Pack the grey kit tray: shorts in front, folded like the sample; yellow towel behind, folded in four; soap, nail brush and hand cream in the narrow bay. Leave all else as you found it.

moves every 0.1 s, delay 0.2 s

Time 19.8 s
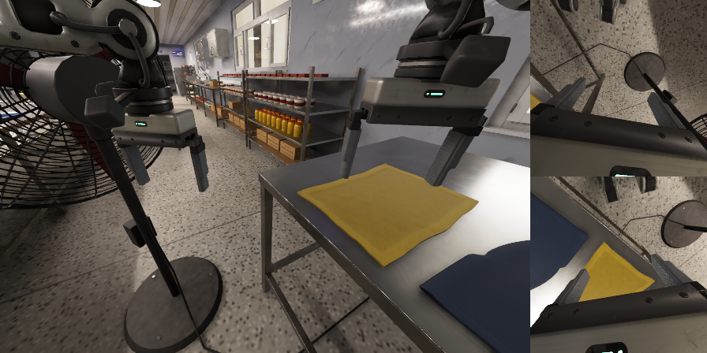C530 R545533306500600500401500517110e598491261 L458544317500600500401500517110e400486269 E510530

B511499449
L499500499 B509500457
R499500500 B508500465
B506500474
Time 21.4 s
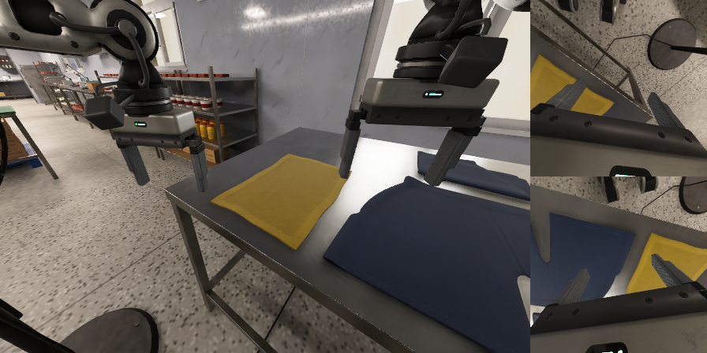C530 R545533306500600500401500517110e598491262 L458544317500600500401500517110e400486269 E510530

L501499500 B500500421
B500500418
B500500417
B500500418
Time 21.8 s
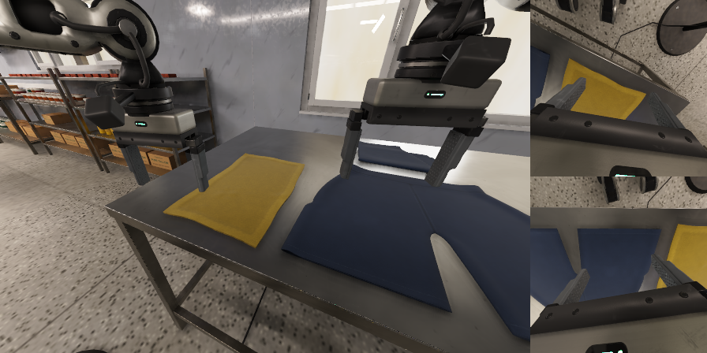C530 R545533306500600500401500517110e598491262 L458544317500600500401500517110e400486269 E510530

B500500420
B500500423
B500500428
B500500433
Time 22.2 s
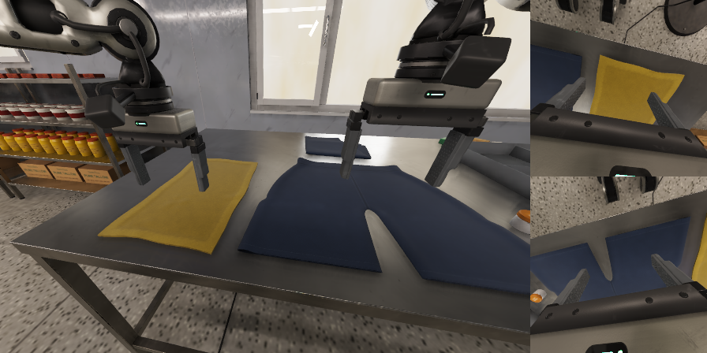C530 R545533306500600500401500517110e598491262 L458544317500600500401500517110e400486269 E510530

B500500439
R499500500 B500500447
L499500500 B500500456
B500500465
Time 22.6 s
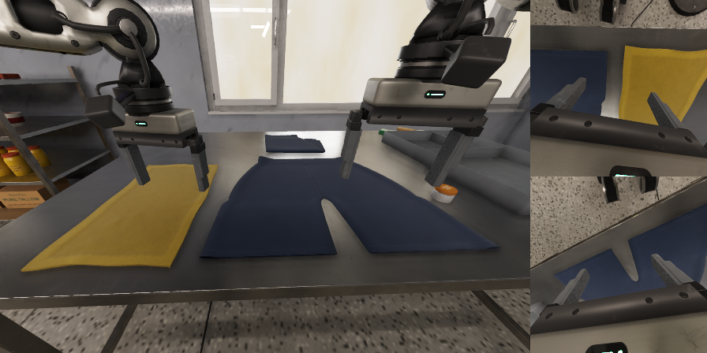C530 R545533306500600500401500517110e599491259 L458544317500600500401500517110e402486272 E510530

B500500474
R500500501 L499501499 B500500484
R499500501
hold
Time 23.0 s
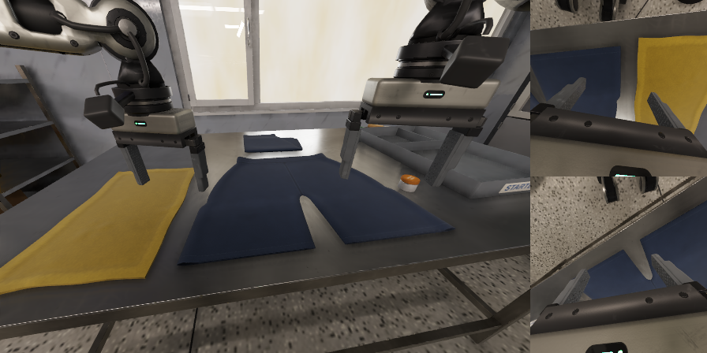C530 R545533306500600500401500517110e599491260 L458544317500600500401500517110e401486272 E510530

hold
hold
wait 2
L498499501500498500500
L495497503501495499500
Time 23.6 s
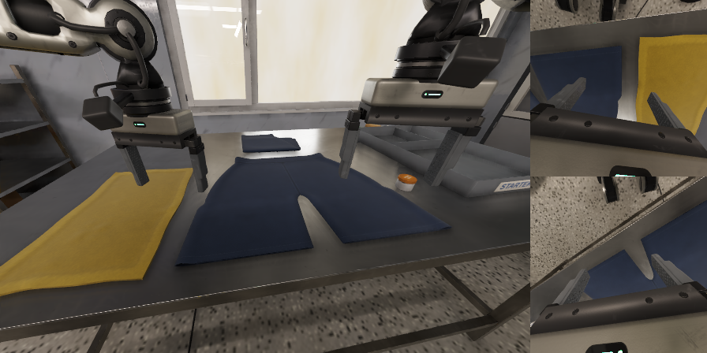C530 R545533306500600500401500517110e599491260 L458544317500600500401500517110e401486272 E510530

L492496504502491498500
L489494506503487497500
L485492507503484496500
L482491508504481495500e488503486
